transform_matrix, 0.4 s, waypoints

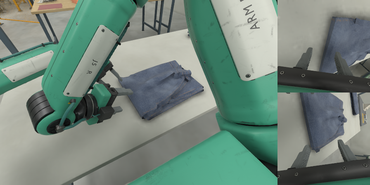R 396 -108 917, 27 -80 -54, 2 -55 83, 69. L 559 -121 859, -21 -51 -84, 4 -86 51, 56. Base. Head -26 46. Camera 127 -34 1242, 63 -30 -72, -43 -90 0
right matrix: 0.963 0.023 0.268 0.396 0.236 -0.552 -0.799 -0.108 0.130 0.833 -0.537 0.917; gripper: 0.069
left matrix: 0.978 0.035 -0.205 0.559 -0.076 -0.857 -0.509 -0.121 -0.194 0.514 -0.836 0.859; gripper: 0.056
base: 0.000 0.000 0.000
head: -0.450 0.800

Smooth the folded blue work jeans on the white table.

right matrix: 0.962 0.017 0.273 0.395 0.239 -0.538 -0.809 -0.100 0.133 0.843 -0.521 0.910
left matrix: 0.979 0.021 -0.202 0.559 -0.088 -0.852 -0.517 -0.132 -0.183 0.524 -0.832 0.849
